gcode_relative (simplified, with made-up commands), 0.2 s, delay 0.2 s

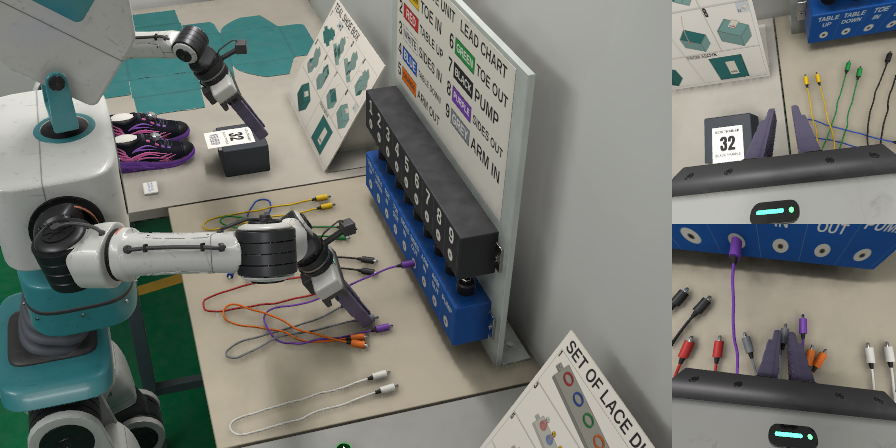R 547 -145 866, 50 -5 -86, -10 -100 0, 12. L 463 361 1021, 50 -1 -86, -2 -100 0, 27. Base. Camera 144 -1413 2047, 22 78 -58, 96 -28 -2

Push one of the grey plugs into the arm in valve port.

T1 G91 G1 X14.2 Y12.1 Z16.0 A0.0 B0.0 C0.0 S0.0
